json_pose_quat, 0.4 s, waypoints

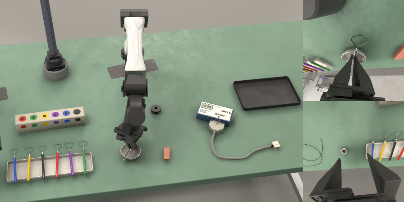R 396 -296 118, 0 1 -100, 0 100 1, 75. L 466 177 25, 31 -26 -91, 66 75 1, 7. Camera 1526 -138 1371, -66 24 -71, 31 95 3
{"right": {"position": [0.396, -0.296, 0.118], "rotation": [0.002, 0.002, 1.000, 0.003], "gripper": 0.075}, "left": {"position": [0.466, 0.177, 0.025], "rotation": [0.197, 0.346, 0.915, -0.070], "gripper": 0.007}}

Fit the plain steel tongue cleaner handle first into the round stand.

{"left": {"position": [0.466, 0.177, 0.035], "rotation": [0.192, 0.345, 0.917, -0.065], "gripper": 0.000}}
